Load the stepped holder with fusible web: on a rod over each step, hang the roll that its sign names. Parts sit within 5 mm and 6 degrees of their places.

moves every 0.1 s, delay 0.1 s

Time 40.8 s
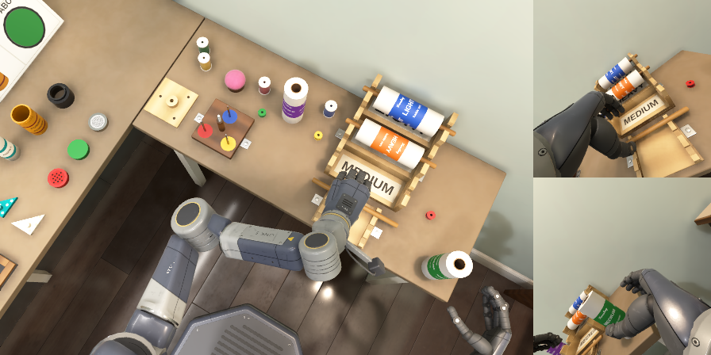C576 R610743246458501591591499542078t515500625i522593625m504593625r488594622l472595607e546790169 L548739300513597522452526416060t515491625i521416625m504416625r488415622l473413609e464738286

R499499500
hold
hold
hold
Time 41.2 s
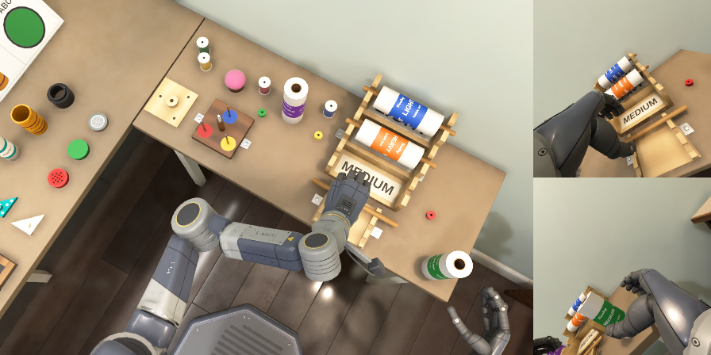C576 R610744245458500591591500542078t515500625i522593625m504593625r488594622l472595607e546790169 L548739300512597522452525416060t515491625i521416625m504416625r488415622l473413609e465738286

hold
R498499500
hold
hold
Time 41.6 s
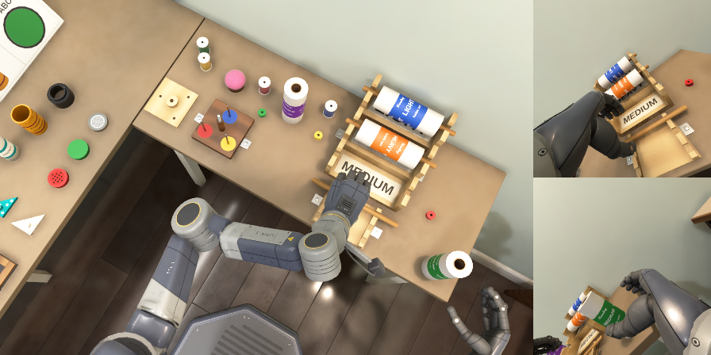C576 R609743246458500591591500542078t515500625i522593625m504593625r488594622l472595607e546790169 L548739300512597522452525416060t515491625i521416625m504416625r488415622l473413609e465738286

hold
hold
hold
hold
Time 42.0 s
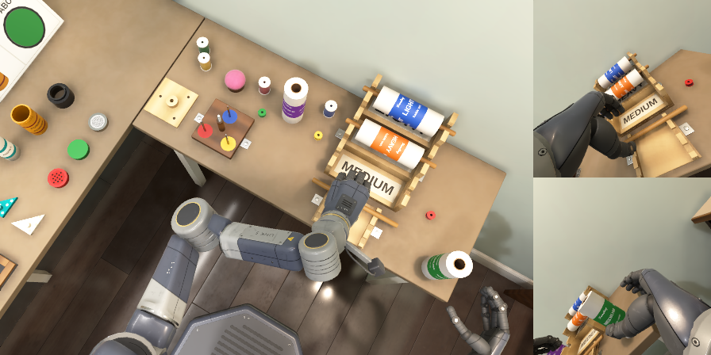C576 R609743246458500591591500542078t515500625i522593625m504593625r488594622l472595607e546790169 L548739300512597522452525416060t515491625i521416625m504416625r488415622l473413609e465738286

hold
hold
hold
Ri499499500m500499500l500499500 L499500499i500501500m500501500r500501500l500501500
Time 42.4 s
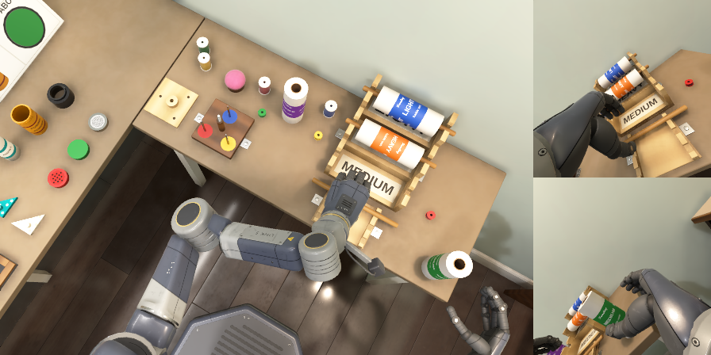C576 R609743246458500591591500542078t515500625i522593625m504593625r488594622l472595607e546790169 L548739300512597522452525416060t515491625i521416625m504416625r488415622l473413609e465738286

Rt500504500i499495500m500495500r500496500l500496502 L499503500t500491500i500509500m500509500r500509500l500509500
R499500500l500498501 L500506501t500488500i500512500m500512500r500512500l500512500
R498500503t500504500i500496500m500495500r500496500l500496501 L500511502t500489500i500512500m500512500r500512500l500511500
R496500507t500504500i500498500r500496500l500497501 L501515503t500490500i500512500m500512500r500512500l500512500
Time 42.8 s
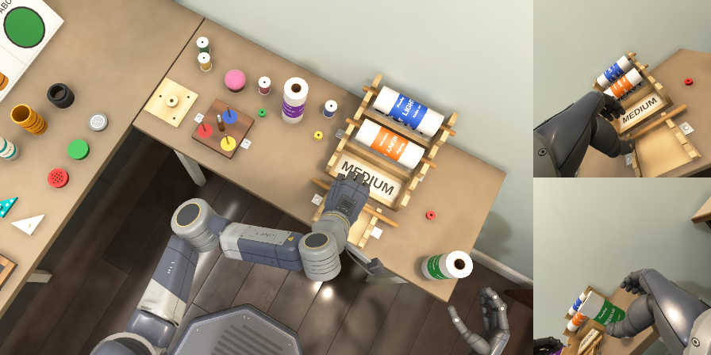C576 R609743246458500591591500542073t515502625i521590625m504590625r488592622l472592608e546790169 L548741300512597522451525416050t515486625i521421625m504421625r488421622l473419609e464739286

R494501510t500504500i500498500m500499500 L502518504t500490500i500505500m500505500r500505500l500505500
R492502513t500502500i500499500m500499500 L502520504t500496500i500505500m500505500r500505500l500505500
R492501514t500504500i500497500m500498500 L502520504t500496500
R492501515t499500500i501500500m500499500 L502518503t500496499i500504500e495507499
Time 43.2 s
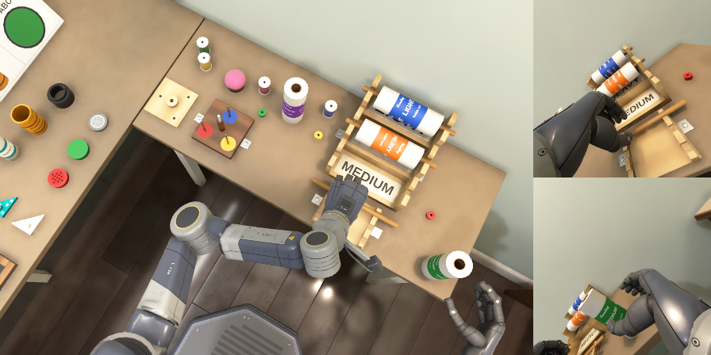C576 R608744249458500591591500542065t515507625i521586625m504587626r488588622l472589609e545790169 L549748301512597522451525416025t515473625i521434625m504433625r488433622l473431609e463744285

R492501515i500501500 L501514503t500498500i500501500
R492502514t500499500i500501500 L500511502
R492501514 L500510502i500499500
R492501514 L501510502
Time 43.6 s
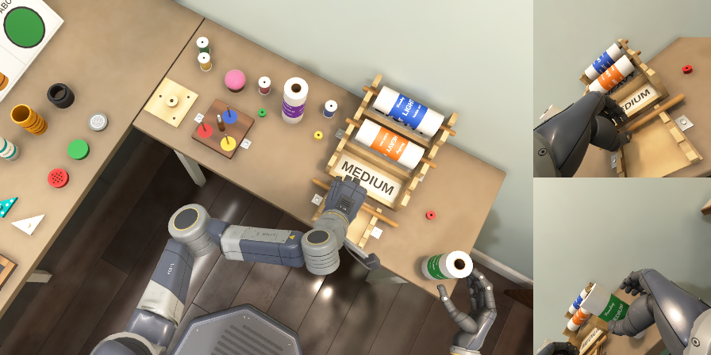C576 R604745257458500591591500542064t515508625i521586625m504586626r488587622l472589609e544791169 L550756303512597522452525416020t515471625i521436625m504436625r488435622l473433609e461746284

R493500514 L501511502
R493500513 L501512502
R494500511 L500509502
R495499508 L500505501
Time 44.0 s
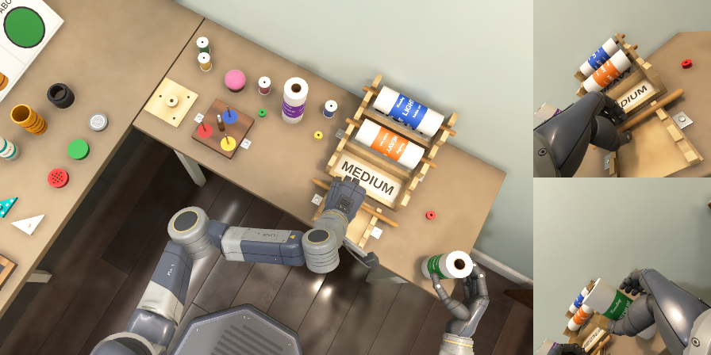C576 R601746263458500591591500542064t515508625i521586625m504586626r488587622l472589609e544791170 L551761304512597522452525416020t515471625i521436625m504436625r488435622l473433609e460749283

L499502500
R499499500
hold
hold
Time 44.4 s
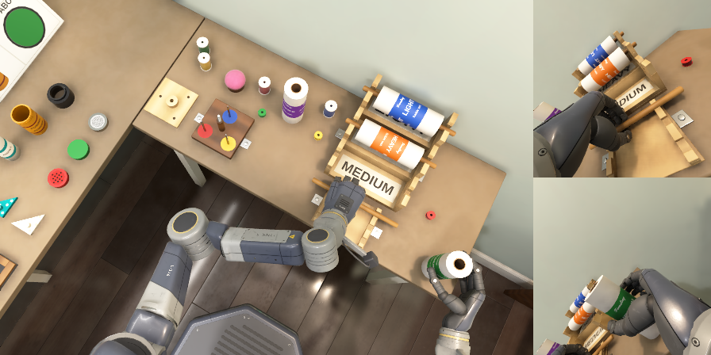C576 R600746265458500591591500542064t515508625i521586625m504586626r488587622l472589609e544790170 L551762305512597522452525416020t515470625i521436625m504436625r488435622l473433609e460750283

Lt500501500
Rt500503500i500496500m500496500r500496500l500496500 Lt500496500i500504500m500504500r500504500l500504500
Rt500504500i500495500m500495500l500495500 Lt500495500i500505500m500505500r500505500l500505500
Rt500504500i500495500m500495500r500495500l500495500 Lt500495500i500505500m500505500r500505500l500505500
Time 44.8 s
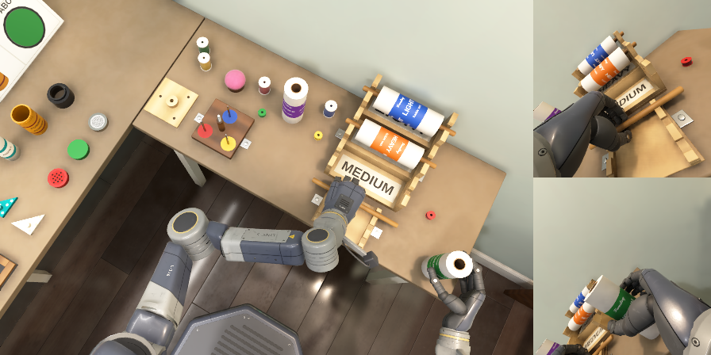C576 R600746265458500591591500542062t515508625i521585625m504585626r488586622l473588609e544790170 L551762305512597522452525416018t515470624i521437626m504436625r488436622l473434609e460750283

Rt500504500i500495500m500495500r500495500l500496500 Lt500495500i500506500m500505500r500505500l500505500
Rt500504500i500495500m500495500r500495500l500495500 Lt500495500i500501500m500500499r500505500l500505500
Rt500499500i500495500m500495500r500495500l500496500 Lt500499499i500502499m500501499r500501500l500506500
Ri500495500m500494500r500495500l500496500 Lt500493498i500506498m500503499r500502499
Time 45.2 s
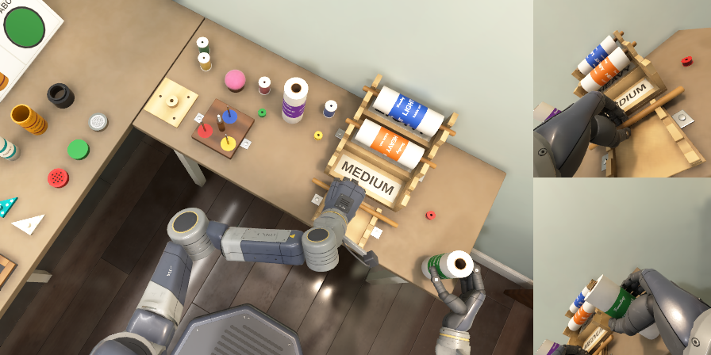C576 R600746265458500591591500542051t515512625i521578625m504578626r488580622l473581609e544790170 L551762305512597522452525416009t515465625i521441626m504440626r488441622l473441609e460750283

Ri500495500m500494500r500495500l500495500 Lt501486495i500510497m500506498r500504498
Ri500495500m500499500r500495500 Lt502482493i499512496m500507498
Ri500494500r500494500l500496500
Rt500505500i500498500m500498500r500493500l500494500 Ll500501500
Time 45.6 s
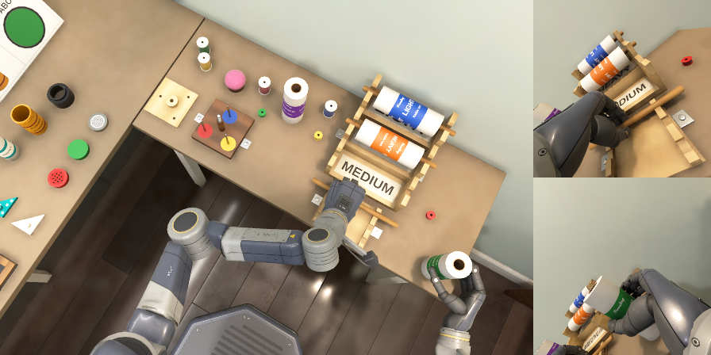C576 R601746265458500591591500542049t515509625i521573626m504573626r488574622l473575609e544791170 L551762305512597522451525416007t515463624i521442626m504441625r487441622l473445609e460750283

Rt501513499i500496499m500495499r500498499
Rt501521497i500494498m500494498r500498499
Rt501522497i500492498m500495498r500497499
R499498500t500522497i500489498m500493499r500498499 L499498498
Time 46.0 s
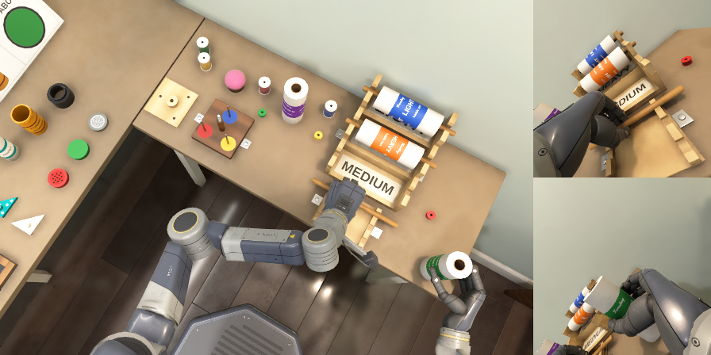C576 R600746265458500591591500542045t516511624i521571625m504571625r488572622l473570609e544791170 L551763305512597522451525416006t515463624i521442626m504441626r487441622l473446609e460750283

R499492500500500499500m500493499r500497499 L499495498
R497486501499500497500t499520497l500498500 L499492498
R495486504496501492500r500498500 L498489497
R493490507494502487500 L498489497
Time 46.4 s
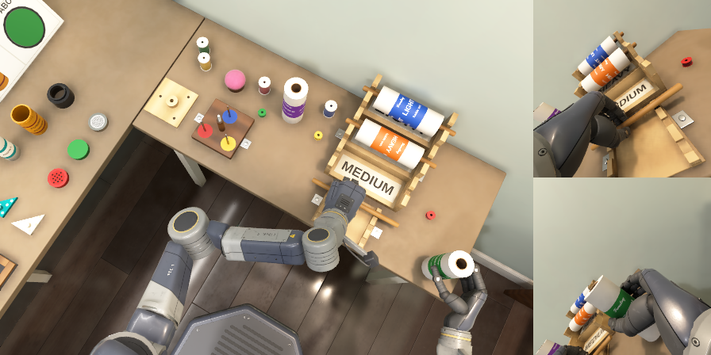C576 R600743266458501591591498542043t516513624i521571625m504571626r487572621l473570609e546790171 L551761305512597522451525416006t515463624i521442626m504441626r487441622l473446609e460749283

R491493509494502484500 L498490498
R491494509493502484500 L497489500
R491494508493502484500e509497502 L494487501
R491494508493502483500 L492484501499501500500t500483494i500512496
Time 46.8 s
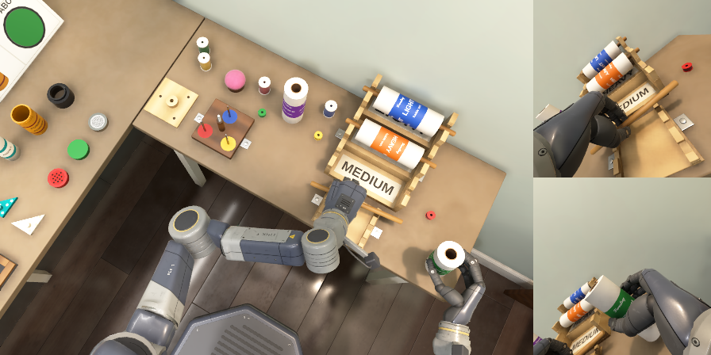C576 R597741269463519591590483540043t516513624i521571625m504571626r487572622l472569609e549789173 L550757304512597522451525416006t516463624i520441626m504442626r487443621l473446609e461748283

R491494508493502483500 L490480503499502501500e495487507
R491494509493502484500 L488477505499502501500
R491493509493502484500t498520497r501497499l501498500 L488476507499502501500
R491493508493502483500 L489476507499502501500
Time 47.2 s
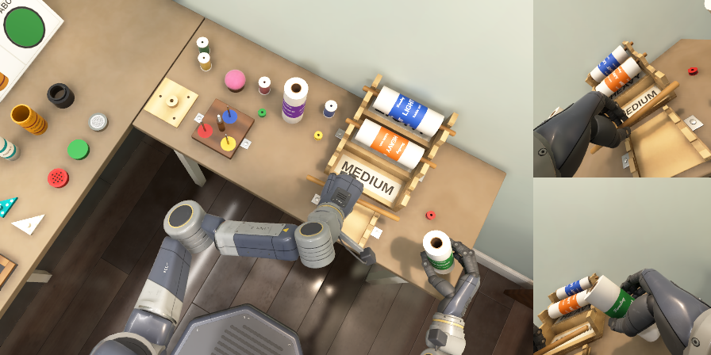C576 R594739273473537589585465540043t516513624i521571625m504571626r487572622l472569609e553788175 L546749305512597520449524417006t516463624i521442626m504442626r487443621l473446609e459743286

R492493507493502483500 L488477507
R491494508493502484500 L488477507499501501500
R491493508493502484500 L489479506
R491493507493502484500 L491482505500501500500
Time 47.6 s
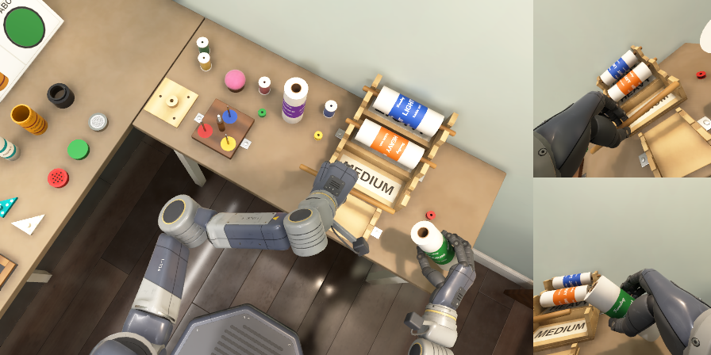C576 R591737277487552585575449542043t515512624i521570625m504570626r488571621l473569610e556786179 L542739309511598519447521418006t516463624i521442626m504442626r487443621l473446609e457738288

R492494507493502484500 L493486504500501500500
R492494507493502483500 L494489503
R492494507493502484500 Lt499483493r500501500
R492495507493502484500
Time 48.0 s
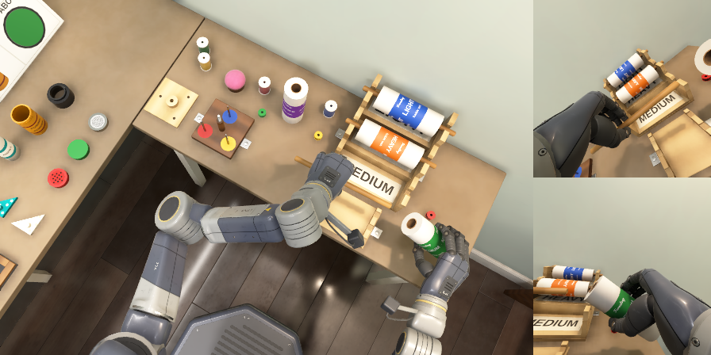C576 R589735280504562579562437546043t515512624i521570625m504570626r488571621l473569610e559784183 L539732311511598518446521418006t516463624i521442626m504442626r487443621l473446609e456735289

R492495507493502483500 L499499499
R492495507493502483500
R491496508493502484500
R492496507493502485500e508493508
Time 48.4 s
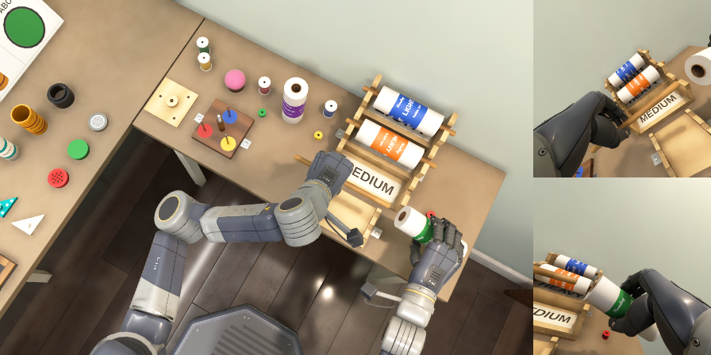C576 R586734284523566571546428552043t515512624i521570625m504570626r488571621l473569610e561782187 L538732311511598518446521418006t515463624i521442626m504442626r487443622l473446609e456734289

R493496505495501488500
R496497503497501492500
R497498501498500496500
hold
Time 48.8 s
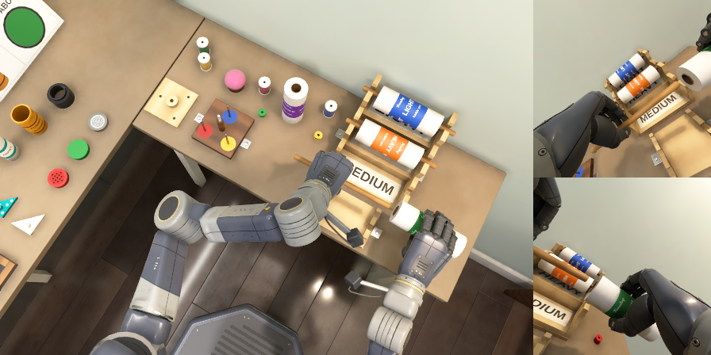C576 R584733286536567565534425557043t515512624i521570625m504570626r488571621l473569610e564780189 L538732311511598518446521418006t515463624i521442626m504442626r487443622l473446609e456734289

hold
hold
hold
hold
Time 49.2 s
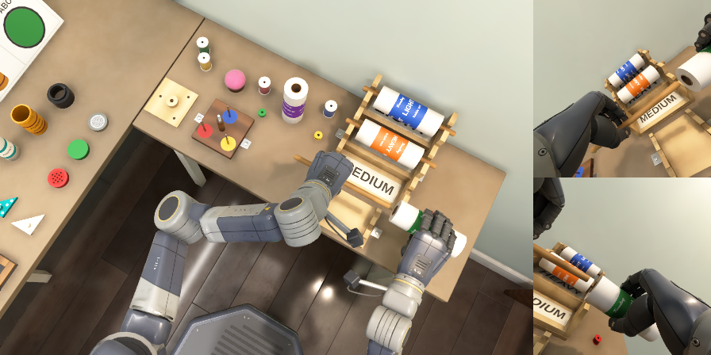C576 R584732286537567565533426558043t515512624i521570625m504570626r488571621l473569610e564779190 L538732311511598518446521418006t515463624i521442626m504442626r487443622l473446609e456734289

R500500499
Rt497521497r500498500
hold
Lt499484494i499512495m501506497r501502499
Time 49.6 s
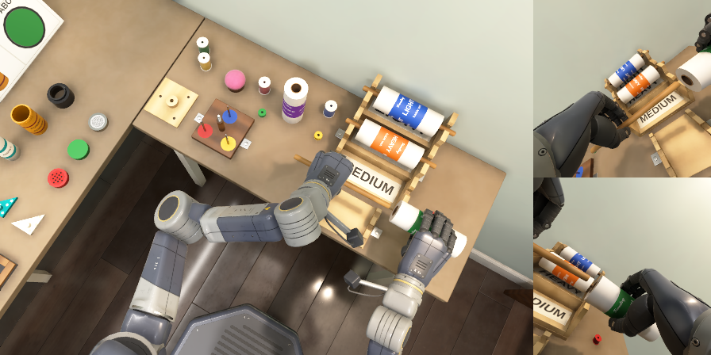C576 R584733286537567565533426558043t515512624i521570625m504570626r488571622l473569610e564779189 L538732311511598518446521418006t515463624i521442626m504442626r487443622l473446609e456734289

hold
hold
R498496500499501499500 L501498498501500502500
R496494500499501498500 L502497497502500503500
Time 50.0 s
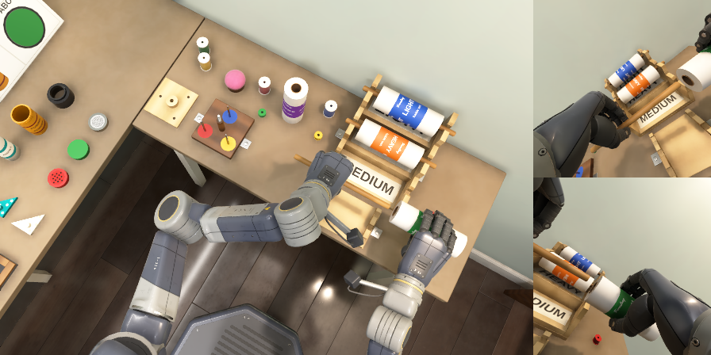C576 R584733286537567565533426558043t514512624i521570625m504570626r488572622l473569610e564779189 L538732311511598518446521418006t515464624i521442625m504442625r488443621l473446609e456734289

R496495500 L502497497502500503500
R496496500500500499500 L502497497502500503500
R495497501t499521497i499491498m501494498 L503498497
R492498503 L504499496
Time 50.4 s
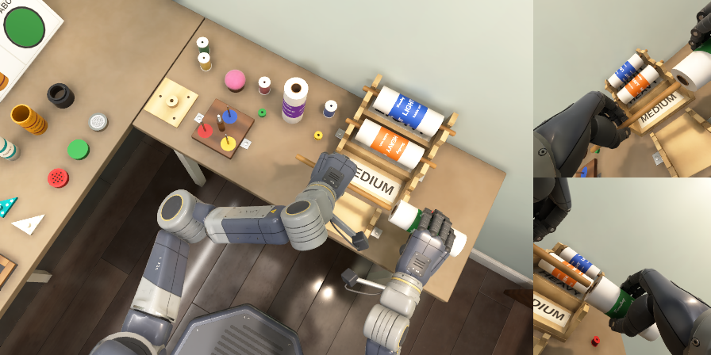C576 R583731287539567564533425558043t514512624i521570625m504570626r488572622l473569610e564778191 L539731310506598521445521419006t515464624i521442625m504442625r488443621l473446609e459732289

R488499506 L507500494e506496499
R485499508 L510500493e510495498
R481499510 L513500491e512496497
R479500511 L515500490e514497496
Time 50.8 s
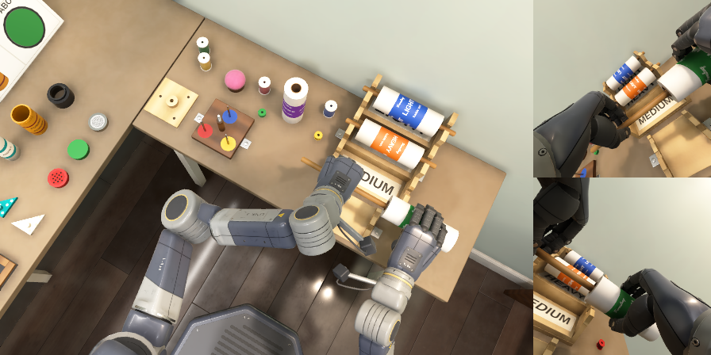C576 R578731289539567564532425558043t514512624i520570625m504570625r488572622l473569610e563778194 L543731308505598521445521419006t515464624i521442625m504442625r488443621l473446609e462730289

R480499510 L514500491e513497496
R483499508 L511500492500499500500e510496497
R488499505 L507500494e506498498
R492499503 L504500496
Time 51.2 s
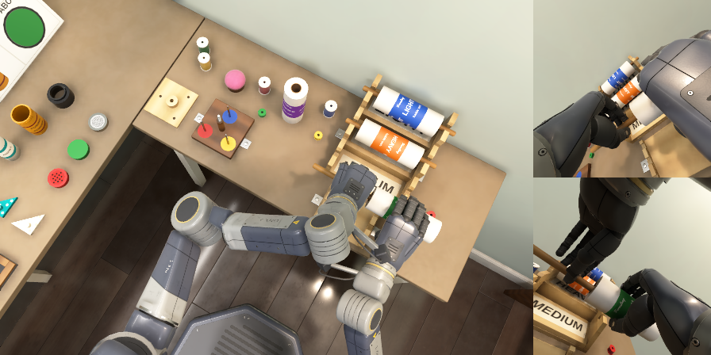C576 R570731294539567564533426558043t514512624i520570625m504570625r488572622l473569610e562776199 L549731305505598521446520419006t515464624i521442625m504442625r488443621l473446609e467729287

L502499498
hold
Rt500521497
Lt499483494i499511496r500501500
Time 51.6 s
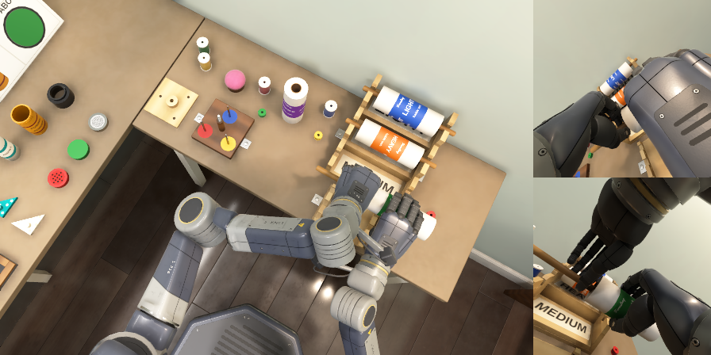C576 R568731295539567564533425558043t514512624i520570625m504570625r488572622l473569610e561776200 L550732304505598521446520418006t515464624i521442625m504442625r488443621l473446609e468728287

hold
hold
L499500499
hold
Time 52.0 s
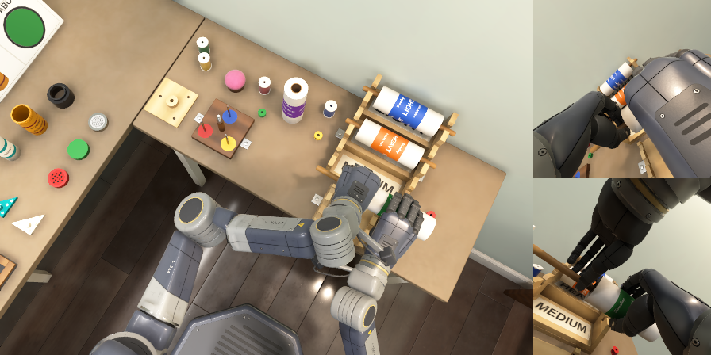C576 R568731295539567564533425558043t515512624i520570625m505570625r488571622l473569610e561776200 L550732304505598521446520419006t515464624i520442625m504442625r488443622l473446609e468728287

hold
hold
hold
hold
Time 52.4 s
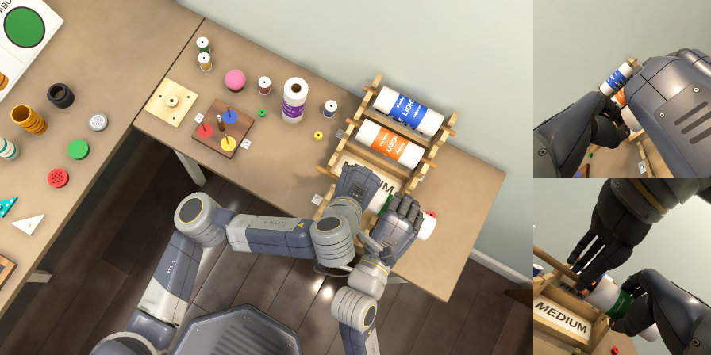C576 R568731295539567564532425558043t515512624i520570625m505570625r488571622l473569610e561776200 L550732304505598521446520419006t515464624i520442625m504442625r488443622l473446609e468728287

hold
hold
Lt500483494
Lt500492498i500505499m500502499r500501500
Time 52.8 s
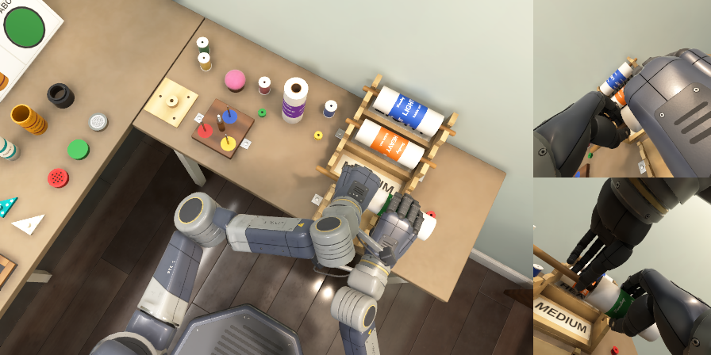C576 R568731295539567564532425558043t515512624i520570625m505570625r488571622l473569610e561776200 L550732304505598521446520419006t515464624i520442625m504442625r488443622l473446609e468728287

L500500499t500501500i500499500m500499500r500499500
Lt500502500i500498500m500498500r500498500l500498500
L498500499500501500500t500502500i500497500m500497500r500497500l500496500
L494501502499504500500t500503500i500496500m500496500r500496500l500495500
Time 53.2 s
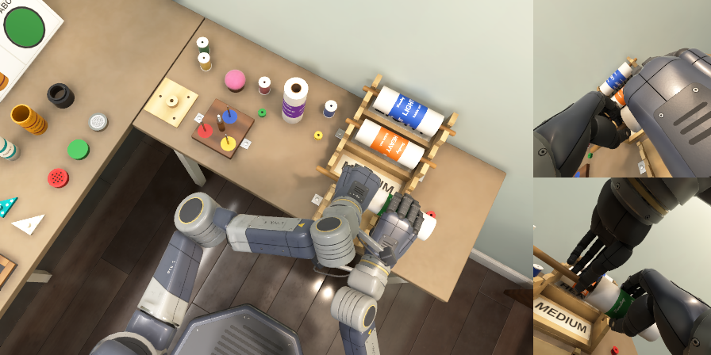C576 R568731295539567564532425558043t515512624i520570625m505570625r488571622l473569610e561776200 L550732304505598521446520419010t515466624i520441626m504441625r488442622l473445609e468728287

L487502507498508501500t500508500i500492500m500492500r500491500l500488500
L476504513497511501500t500516500i500485500m500486500r500488500l499483500
L466507519497514502500t500522500i500479500m500485500r500483500l500479501
L460510522497516502500t500526500i500475500m500481501r500479501l497473498
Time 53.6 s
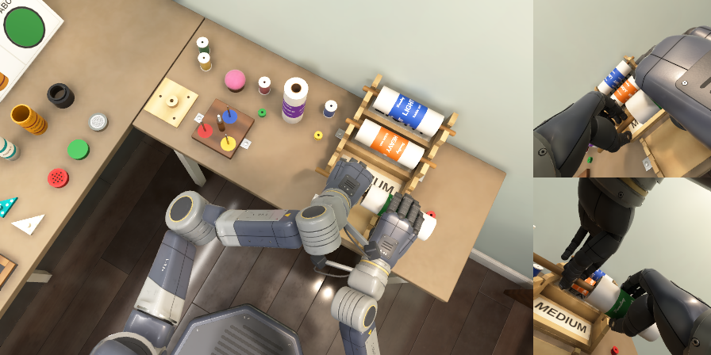C576 R569731295539567564532425558043t515512624i520570625m505570625r488571622l473569610e561776200 L545733307506598518437518424028t515474624i520431626m504432625r488432622l473432610e461732289

L457511522496516502500m500482500r500484501l500480497e456518502
L457510519496516502500i501491499m500486499r500486499e459516499
L459509516496516502500e465514497
L465508509497516502500e472511496
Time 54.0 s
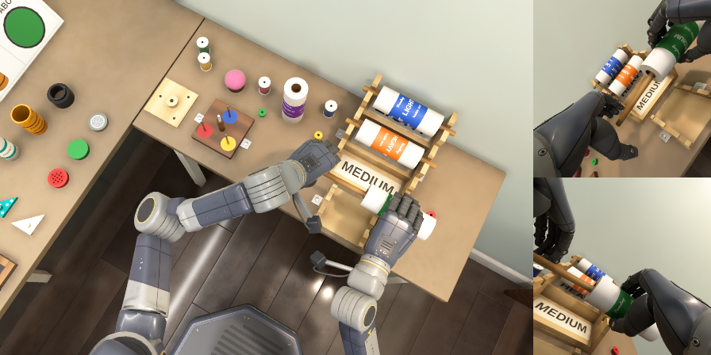C576 R568731295539567564532425558043t515512624i520570625m505570625r488571622l473569610e561776200 L527738316507599511420512441076t515499625i521407626m504409626r488411622l472406607e442740290

L471506501497516502500m500499500
L480502492496516502500
R498499500 L489500488496516502500
R494499502 L496498493498517501500
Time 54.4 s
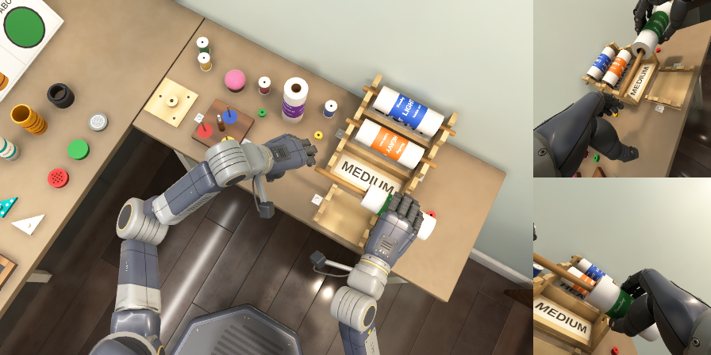C576 R568731295539567564532425558043t515512624i520570625m505570625r488571622l473569610e561776200 L514741317506600504408507462079t515500624i521407625m504407625r488406621l473405607e433743288

R489499505 L500497500500517501500
R481499510 L502495503500517500500
R473499514 L504494504500517500500
R472499515 L504495503500515500500
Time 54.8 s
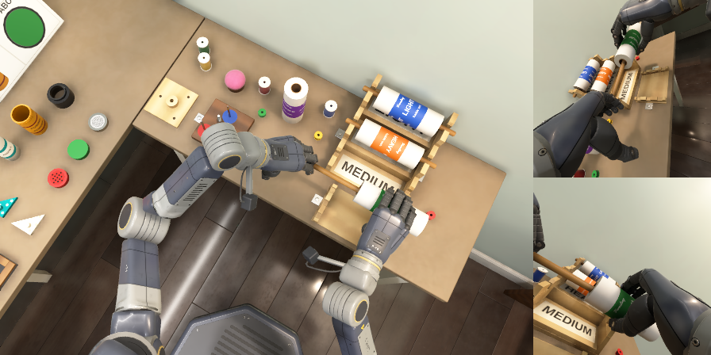C576 R563731298539567564532426558043t515512624i520570625m505570625r488571622l473569610e560775203 L513740316506600501401506487079t515500624i521407625m504407625r488406621l473405607e434742289

R475499513500499499500 L503496502500513500500
R481499509 L502497501500508500500
R488499505
R494499502
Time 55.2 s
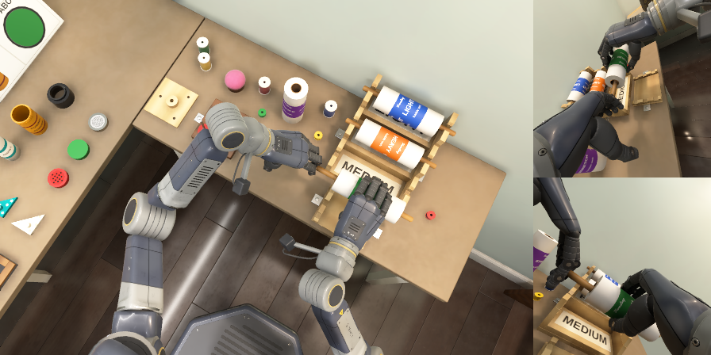C576 R553731304539566564531425559043t515512624i520570625m505570625r488571622l473569610e556772209 L514738318506600499400506505079t515500624i521407625m504407625r488406621l473405607e438738290

R500500501500500501500e503497502 L499499499
R507506510498500502500 L492498503
R514513521496500503500 L485495508
R519519530494500503500 L479490512
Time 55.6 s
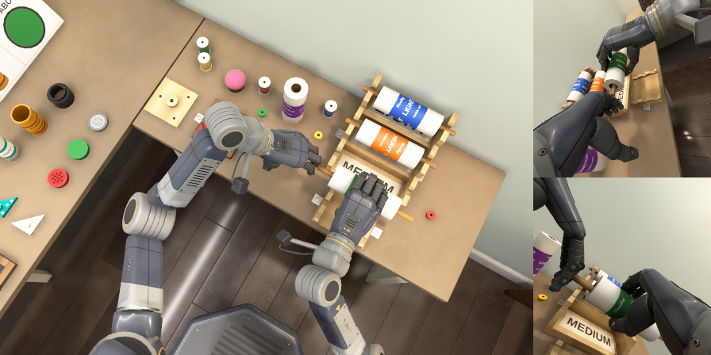C576 R552732307538568563532427560043t515512624i520570625m505570625r488571622l473569610e556771211 L513738319505600499400505506079t515500624i521407625m504406625r488406621l473405607e437738290

R521521533494500503500 L476486513e488486503
R516520524 L479486511e489487502
R508519511499500501500 L484489507
R503520503 L492494502
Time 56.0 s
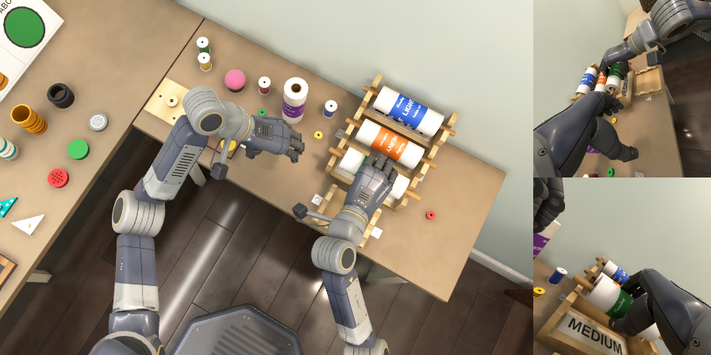C576 R560742320535574557535433565043t515512624i520570625m505570625r488571622l473569610e557767213 L504733324506600499400506506079t515500624i521407625m504406625r488406621l473405607e432733291

R501519500 L498497500
R500516498
R500513498
R500507498
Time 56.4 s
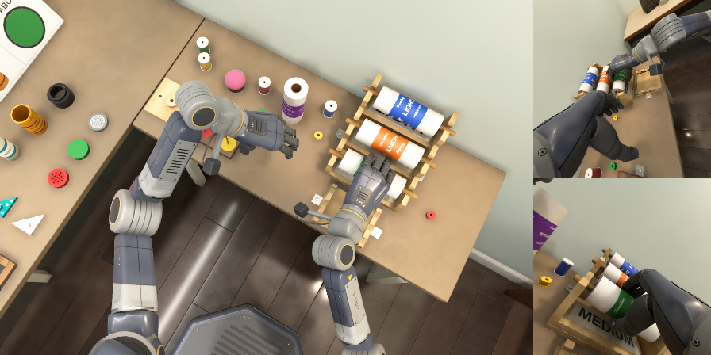C576 R561750321535574557536433565043t515512624i520570625m505570625r488571622l473569610e556771210 L502732325506600499400506506079t515500624i521407625m504406625r488406621l473405607e432732291

hold
hold
Rt500521497i501491498m499495499
hold
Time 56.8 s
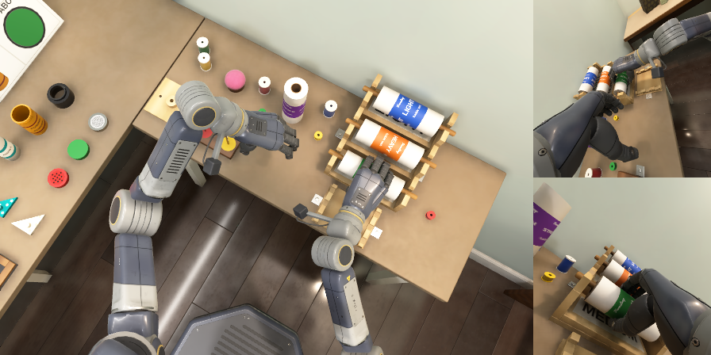C576 R561752321535574557536433565043t515512624i520570625m505570625r488571622l473569610e556772209 L502732325505600499400506506079t515500624i521407625m504406625r488406621l473405607e432732291

L501500498
L502500498
hold
hold
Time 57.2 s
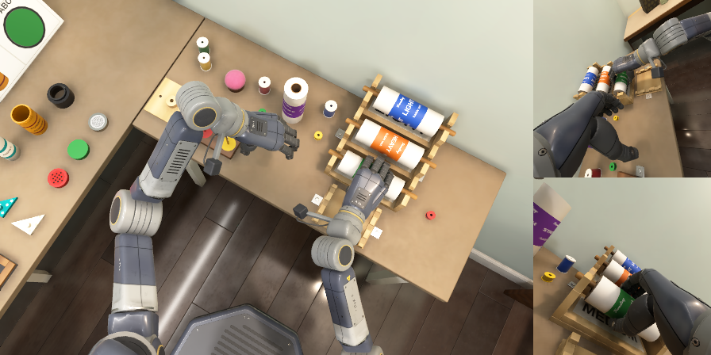C576 R561752321535574557536433565043t515512624i522570625m503570626r488571622l473569610e556772209 L502732325505600499400506506079t515500624i521407625m504406625r488406621l473405607e432733291

hold
hold
hold
hold
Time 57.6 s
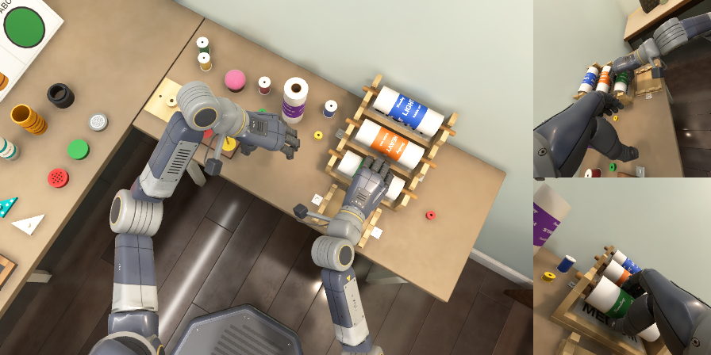C576 R561752321535574557536433565043t515512624i522570625m503570626r488571622l473569610e556772209 L502732325505600499400505506079t515500624i521407625m504406625r488406621l473405607e432733291

hold
hold
hold
R500500498t500519497i499492498
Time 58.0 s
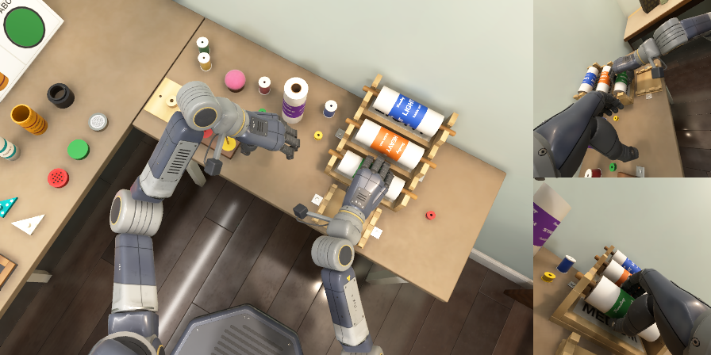C576 R561752321535574557536433565043t515512624i522570625m503570626r488571622l473569610e556772209 L502732325505600499400506506079t515500624i521407625m504406625r488406621l473405607e432733291

R500501497t500508499i500496499m500498499r500499500l500499500
R500502496t500499500i500501500m500501500r500501500l500501500
R498501495t500498500i500502500m500502500r500502500l500502500
R495494491t500497500i500502500m500502500r500503500l500503500
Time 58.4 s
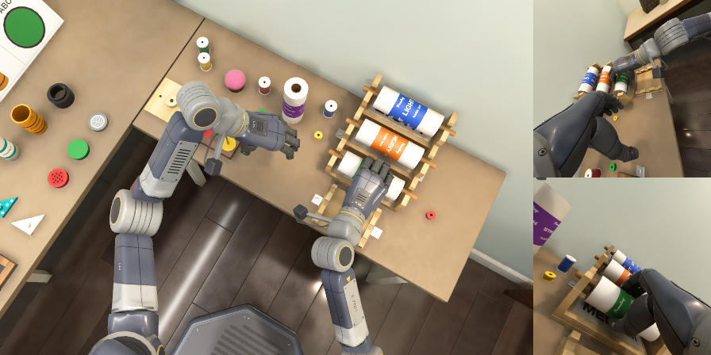C576 R561753320535574557535433565045t515511624i521571625m503571626r488572622l473570610e556772209 L502732325505600499400506506079t515500624i521407625m504406625r488406621l473405607e432733291

R492486486t500496500i500502500m500503500r500503500l500503500
R490481482t500492500i500511500m500511499r500511499l500514500
R490478480t500497500i500512500m500513499l500512500e503497503
R491474476t500502500i500508499m501508499
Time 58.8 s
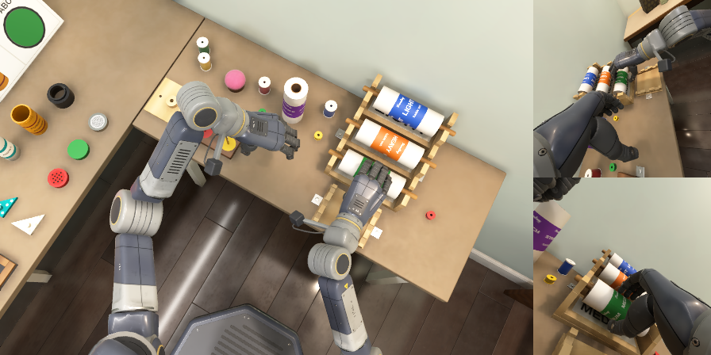C576 R558748315535574557536433565056t515506624i521577626m503578626r488578622l473577610e555772209 L502732325506600499400506506079t515500624i521407625m504406625r488406621l473405607e432733291

R493471470r500502500l500504499
R496469466i500499500m500499500
R500470464
R502472464m500499500
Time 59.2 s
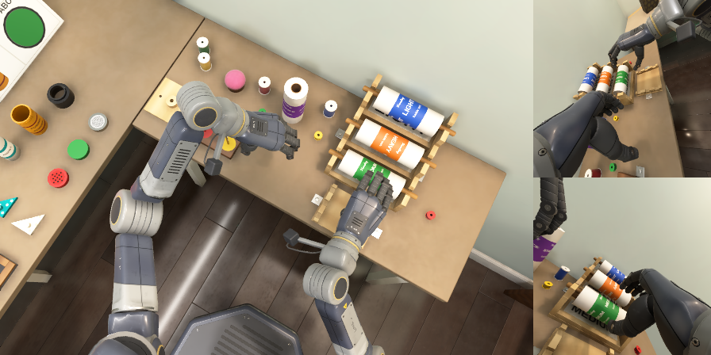C576 R554736303535574557536433565063t515508624i521585625m504586625r488586621l473587609e557771210 L502732325506600499400506506079t515500624i521407625m504406625r488406621l473405607e432733291

R504476467
R504482475
R503488483
R501494491
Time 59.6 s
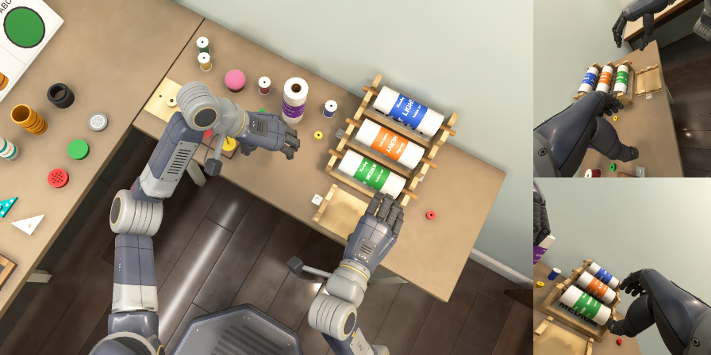C576 R556725290535574557536433565062t515508624i521585626m504585625r488586621l473587609e559770211 L502732325505600499400506506079t515500624i521407625m504406625r488406621l473405607e432733291

hold
R500500499
hold
hold
